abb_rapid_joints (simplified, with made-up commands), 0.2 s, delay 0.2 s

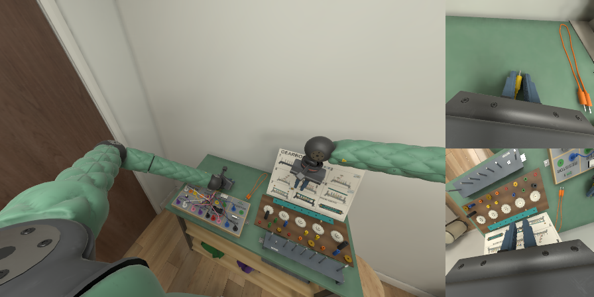R joints 95 45 -107 123 -95 76 -89, 631 -133 296, 1 0 -100, 23 97 0, 14. L joints 63 50 -107 103 -2 -34 -93, 768 207 16, 70 -31 -64, -40 -91 0, 17. Torso joints 896. Camera 146 32 826, 72 28 -63, 36 -93 0
T_ROB_R: MoveAbsJ [94.7,45.0,-107.0,122.6,-95.5,76.5,-88.6], v10, fine, tool0;
T_ROB_R: g_MoveTo 13.9;
T_ROB_L: MoveAbsJ [62.8,50.1,-106.6,103.1,-2.5,-33.7,-93.0], v10, fine, tool0;
T_ROB_L: g_MoveTo 16.7;
Set_torso [896.1];

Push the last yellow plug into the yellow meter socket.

T_ROB_R: MoveAbsJ [94.7,45.0,-107.0,122.5,-95.5,76.5,-88.7], v10, fine, tool0;
T_ROB_L: MoveAbsJ [62.4,50.6,-106.5,103.7,-3.0,-33.8,-92.9], v20, fine, tool0;
